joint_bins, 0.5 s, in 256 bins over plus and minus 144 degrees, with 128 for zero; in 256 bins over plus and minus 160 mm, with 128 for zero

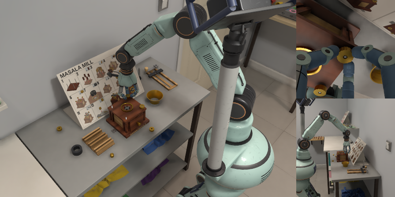R joints -19 29 101 -3 45 111, 472 163 118, 0 -1 -100, 1 -100 1, 20, tips 0 -19 147, 15 10 146, -11 13 145. Torso joints 305. Base. Camera -310 814 1049, 51 -52 -68, -70 -71 2

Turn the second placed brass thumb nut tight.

128 128 128 128 128 128 61 128 122 129 133 131 129 121 127 128 128 128 128 128
